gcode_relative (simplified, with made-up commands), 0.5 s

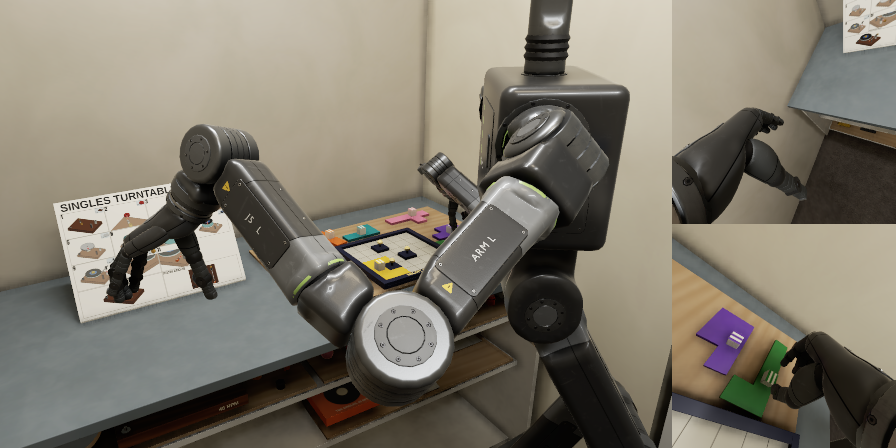R 62 -566 78, 1 0 -100, -83 -56 -1, 18, tips 15 23 124, 15 70 126, 6 43 74, -10 40 66, -21 40 59. L 513 313 332, 0 0 -100, -100 0 0, 96, tips 15 12 123, 21 -106 124, 4 -106 125, -13 -107 122, -28 -104 102. Base. Camera 164 901 680, 17 -91 -38, -98 -17 -4

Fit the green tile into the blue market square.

T1 G91 G1 X-0.5 Y0.5 Z-10.5 A0.0 B0.0 C0.0 S18.7
T2 G91 G1 X-0.1 Y0.3 Z0.0
